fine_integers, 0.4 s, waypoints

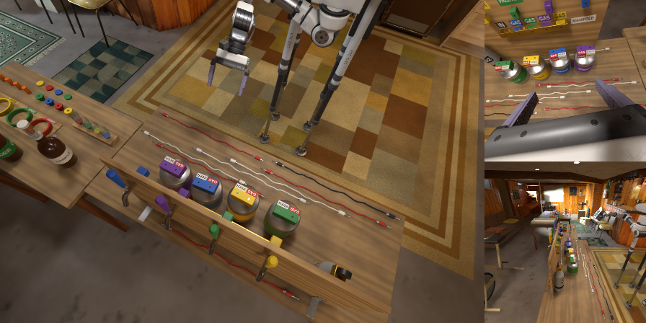R 723 -281 431, 67 -1 -74, 2 -100 3, 110. Base. Camera 1326 -24 1085, -46 -12 -88, -35 93 5
72308,-28138,43109,29101,500,11266,11000,0,0,0

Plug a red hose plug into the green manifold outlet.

72580,-28175,43085,29098,107,11450,11000,1,0,0
